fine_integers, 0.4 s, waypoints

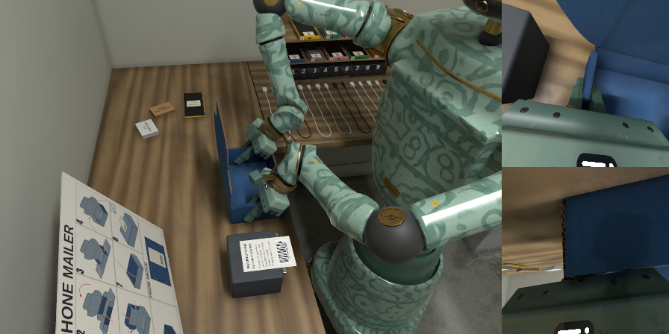R 460 -291 28, 68 -14 -72, 16 99 -5, 11. L 505 -87 27, 56 -8 -82, -17 -99 -2, 11. Base. Camera 717 423 766, -27 -65 -71, -93 36 3
45994,-29126,2806,1644,23775,-1310,1113,50480,-8689,2652,29614,-2612,9266,1107,0,0,0

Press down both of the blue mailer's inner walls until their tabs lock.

45921,-29402,860,1607,24063,-1408,2113,50806,-8442,984,29438,-2755,10111,1408,-38,26,-2
